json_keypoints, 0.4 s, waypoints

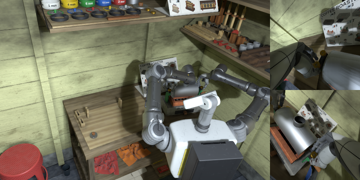R 716 -313 228, -1 -1 -100, 88 48 -1, 29, tips 15 28 134, 26 73 136, 6 74 135, -11 45 64. L 685 -35 230, 0 -2 -100, -49 -87 1, 28, tips 15 -29 134, 26 -74 136, 6 -72 135, -11 -45 63. Base. Camera -678 480 1202, 81 -14 -58, -12 -99 7
{"right": {"points": [716.9, -311.4, 348.3, 694.9, -324.6, 228.6, 737.7, -301.3, 228.1], "thumb": [14.9, 28.4, 134.3], "index": [25.8, 73.0, 135.6], "middle": [6.4, 73.7, 135.3], "ring": [-10.9, 45.1, 63.7]}, "left": {"points": [684.5, -32.7, 349.7, 673.1, -55.6, 230.1, 696.5, -13.7, 229.4], "thumb": [15.0, -28.9, 134.3], "index": [26.1, -73.9, 135.7], "middle": [6.0, -72.4, 135.4], "ring": [-11.0, -45.1, 63.3]}, "base": [0.0, 0.0, 0.000]}

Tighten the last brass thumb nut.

{"right": {"points": [716.2, -312.8, 349.9, 697.3, -327.1, 229.8, 736.5, -298.4, 230.1], "thumb": [15.4, 28.2, 134.3], "index": [25.8, 73.3, 135.6], "middle": [6.4, 72.6, 135.3], "ring": [-10.9, 44.0, 71.0]}, "left": {"points": [682.6, -34.2, 348.9, 674.5, -56.8, 228.9, 692.2, -12.2, 228.9], "thumb": [15.3, -28.9, 134.4], "index": [25.3, -73.2, 135.7], "middle": [7.0, -72.6, 135.5], "ring": [-11.0, -44.1, 70.3]}, "base": [-0.1, -0.1, 0.000]}
